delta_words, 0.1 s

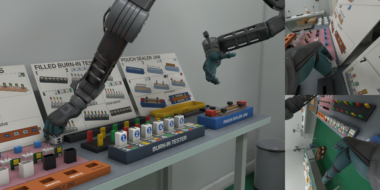R 303 135 1324, 42 -2 -91, -66 68 -32, 96, tips 15 -12 123, 21 106 124, 4 106 125, -13 107 122. L -317 367 1196, -33 91 24, 60 0 80, 14, tips 15 -27 124, 15 -68 125, 6 -44 64, -10 -42 56. Base. Camera 391, 0 18 98, 100 0 0

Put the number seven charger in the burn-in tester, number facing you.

R right 0t500500500i500500500m500500500r500500500 L right 4 up 25 away 1 tipnear 1 cw 2 close 13t505458479i509543477m500500500r500500500 B500500500
